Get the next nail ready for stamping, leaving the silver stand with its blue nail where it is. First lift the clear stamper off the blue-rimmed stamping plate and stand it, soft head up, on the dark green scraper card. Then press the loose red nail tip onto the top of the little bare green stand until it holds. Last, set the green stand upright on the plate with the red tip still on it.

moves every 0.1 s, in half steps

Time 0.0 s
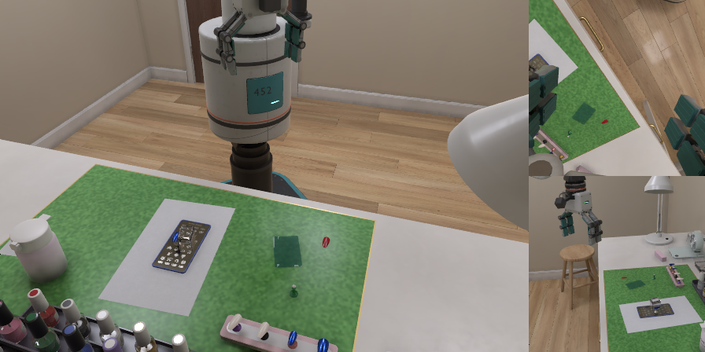C536 R498569433500600500590500544120e490446534

R499498501
R490508487500494500500
R479526464500482500486
R470540446500472500500
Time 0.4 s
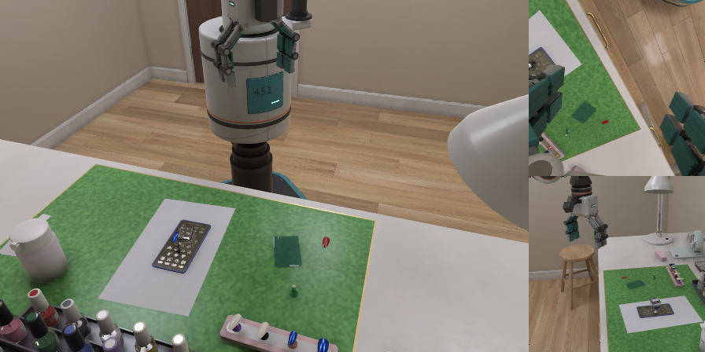C536 R495574428500600500585500553107e490448529

R464544440500468500483
R464542443500464500500
R466540447500464500488
R468538450497464500500
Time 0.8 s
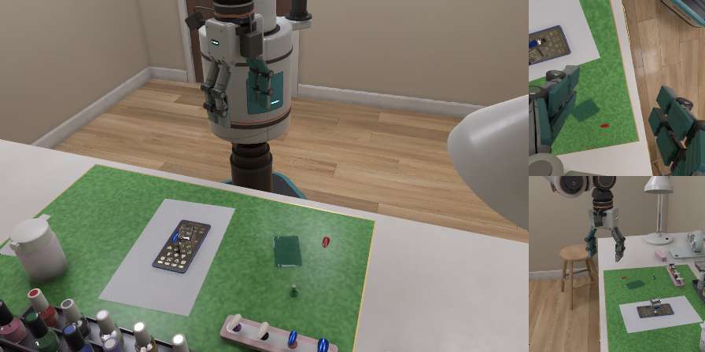C536 R487584415500600501567499574086e488455513

R470536451497464500488
R471534453499464501500
R473536451499464501487
R473536451500464500500
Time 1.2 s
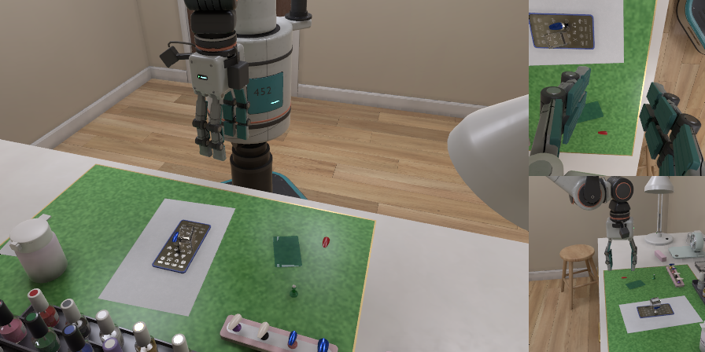C536 R480593403500600500544500590064e485463501

R470538451500464500486
R470542449499464501500
R467544446499464501496
R467550443500466500500
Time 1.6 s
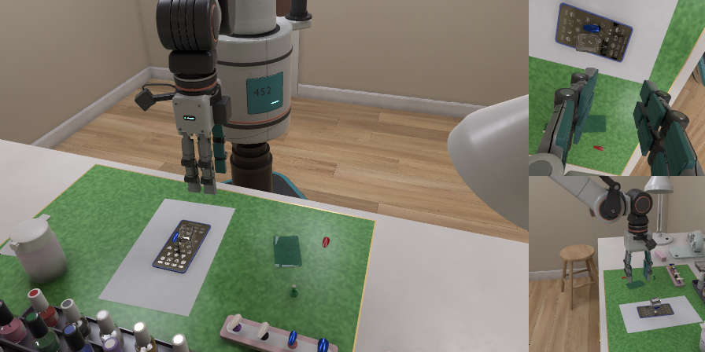C536 R473603391500600501517499599050e482473489

R467556443499472499500
R473552451497482500500
R478542466
R489526483499498501500
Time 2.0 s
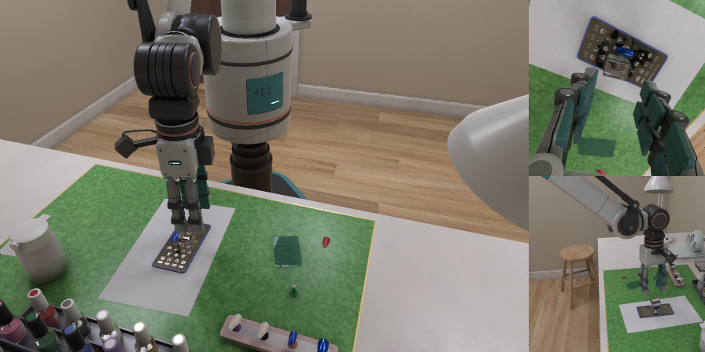C536 R467615381500600500505500600050e478486478

R496508496
hold
hold
hold
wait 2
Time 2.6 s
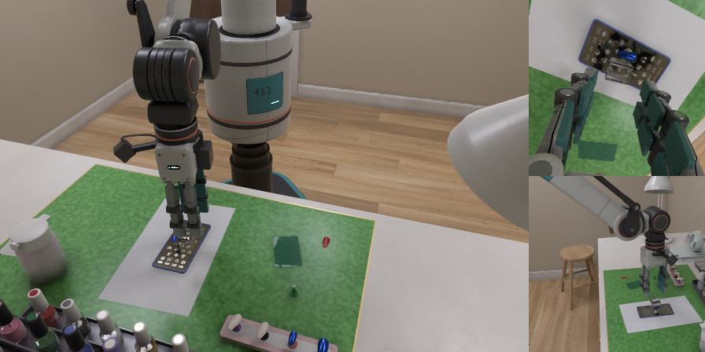C536 R467615381500600500505500600050e478488477

R503492503
hold
hold
hold
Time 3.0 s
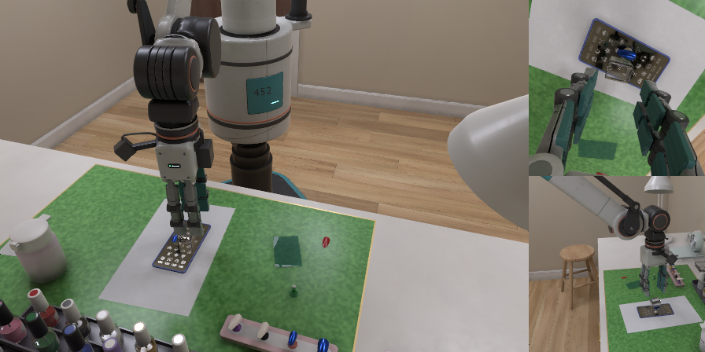C536 R467615381500600500505500600050e478487478

R500526500500504500500
R500554500
R500554500500502500500
R501536501500502500500
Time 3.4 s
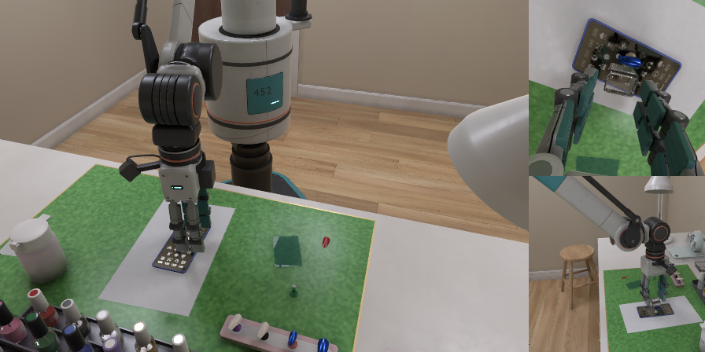C536 R467625380500600500507500600051e478493474

R500516503
hold
hold
R501496501500500500477
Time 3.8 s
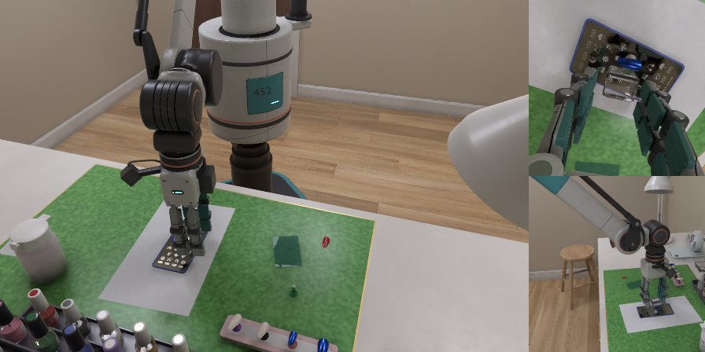C536 R467627380500600500508500600051e477495473

hold
hold
hold
hold
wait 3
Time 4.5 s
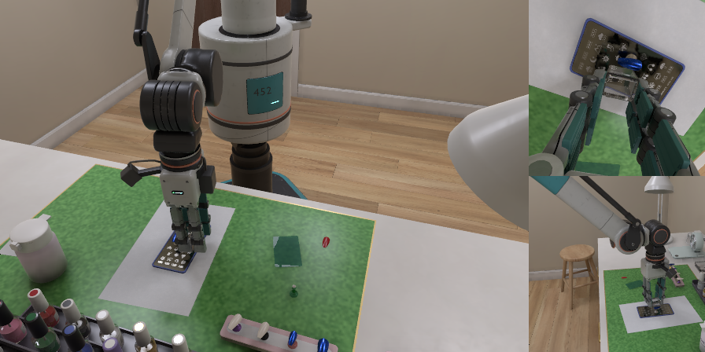C536 R467627380500600501508499600032e477495473

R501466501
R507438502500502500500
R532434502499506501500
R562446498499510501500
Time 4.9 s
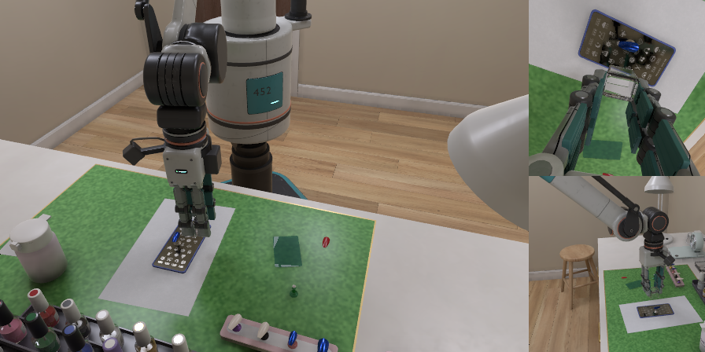C536 R470617380500600500510500600032e479489477

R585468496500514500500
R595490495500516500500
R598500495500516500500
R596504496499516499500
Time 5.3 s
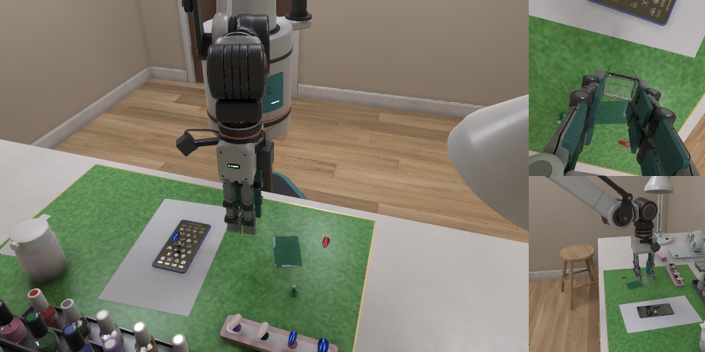C536 R490614378499600501522500598032e489487477

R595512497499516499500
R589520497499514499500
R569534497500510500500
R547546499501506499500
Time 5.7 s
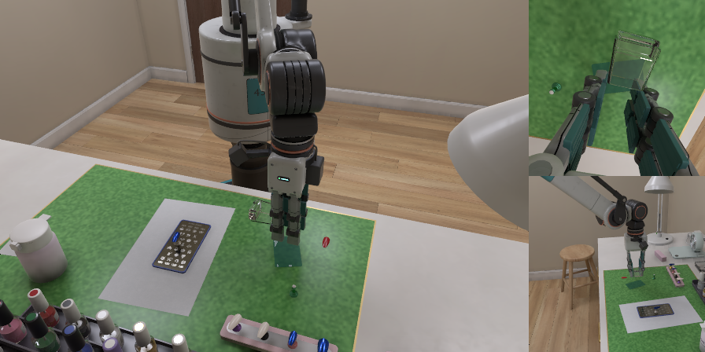C536 R510620377499600500532500595027e498492475

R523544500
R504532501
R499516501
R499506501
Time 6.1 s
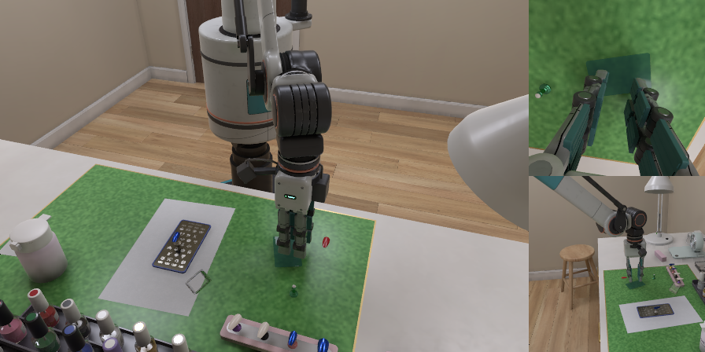C536 R512627377500600501533499595027e500497472

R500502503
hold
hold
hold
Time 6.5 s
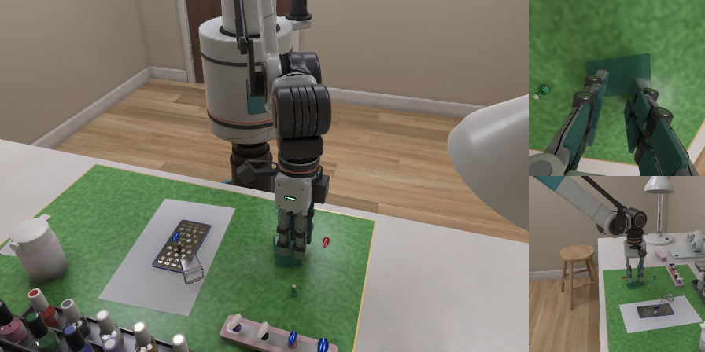C536 R512628377500600501533499595027e500498471

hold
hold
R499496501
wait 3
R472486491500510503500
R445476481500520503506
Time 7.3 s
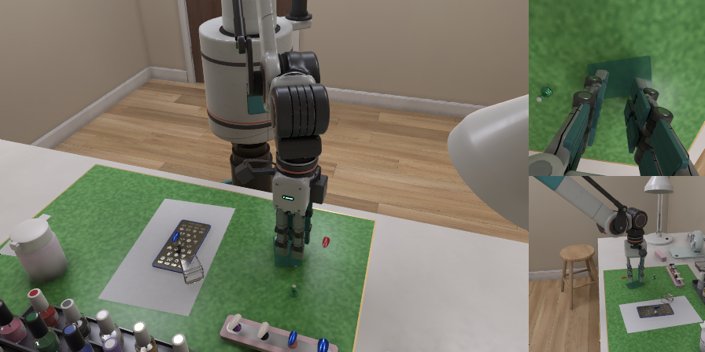C536 R510627376499600501536500593027e498498471

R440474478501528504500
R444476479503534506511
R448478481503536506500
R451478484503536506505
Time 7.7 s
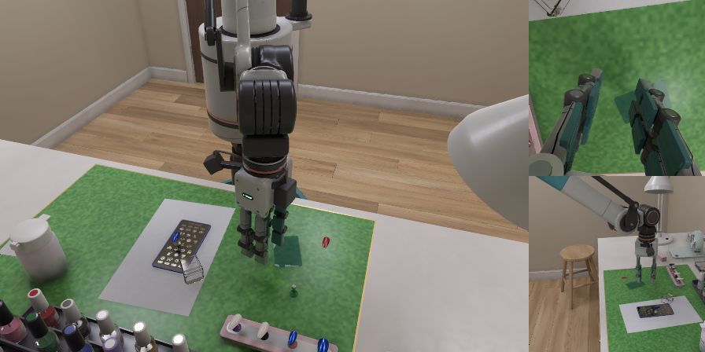C536 R497622371496600503557499582038e493499470

R451480484503536506500
R452484482503536506506
R449488482504536504500
R448490481504536504500
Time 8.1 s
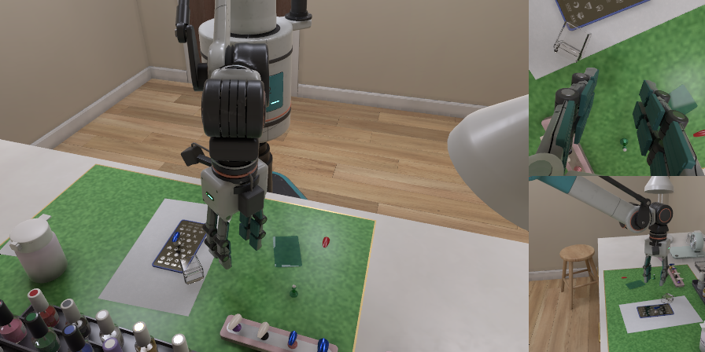C536 R485619367494600508578499563049e488503468

R442494478504536504500
R438500479504532504500
R444508482503520503500
R456514486501508501500
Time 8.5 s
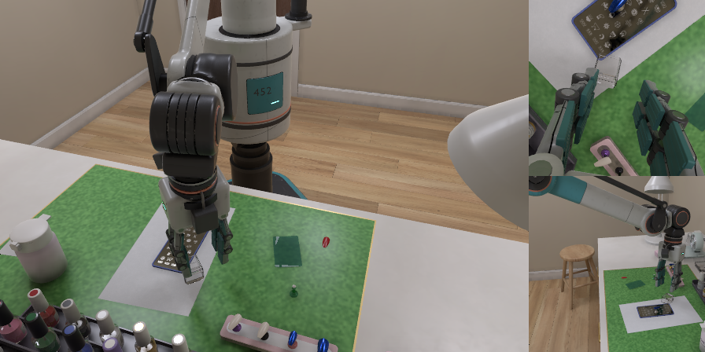C536 R472620361494599513590500543049e482512465

R479508493
R493500498
hold
hold
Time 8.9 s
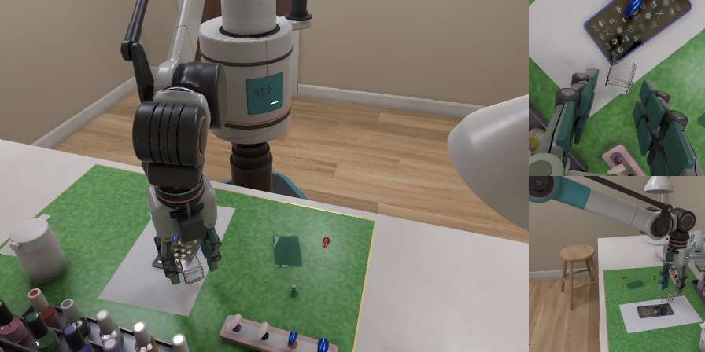C536 R469621360494599513591500542049e481515464

R503518500
R504538499
R503538500
R500526503500502500500
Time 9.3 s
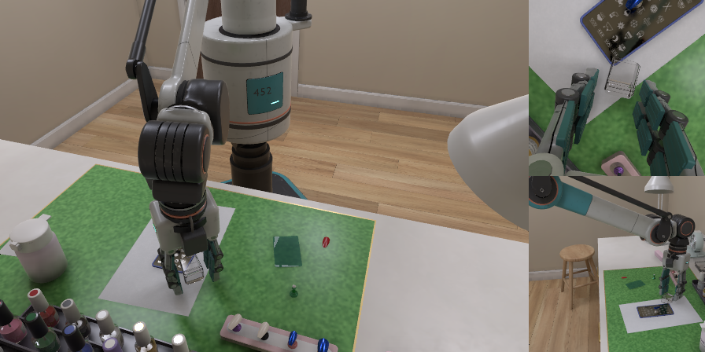C536 R469627360494599513591500543049e481520462

R501510504
hold
R501496501
R501496501500500500477
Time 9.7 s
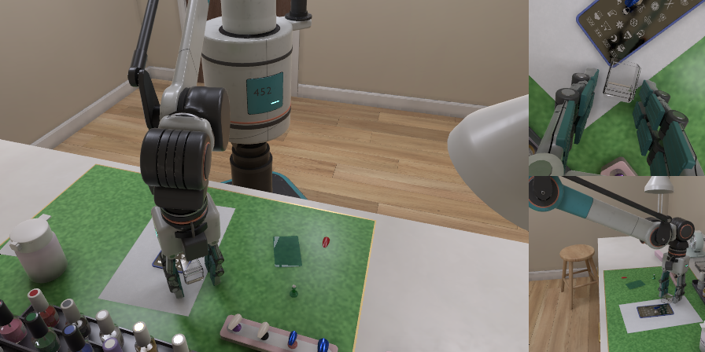C536 R469630360494599513591500542049e481521462

R500496503
hold
hold
hold
hold
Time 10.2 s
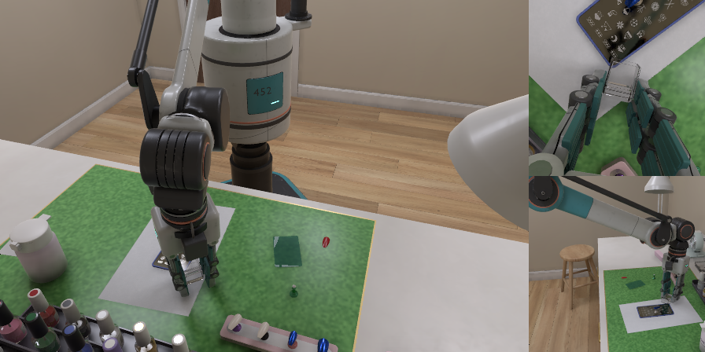C536 R469630360494599513591500542032e481521462

R508470509497488500493
R519446517496476499504
R532452530494458497500
R539476537494442494500
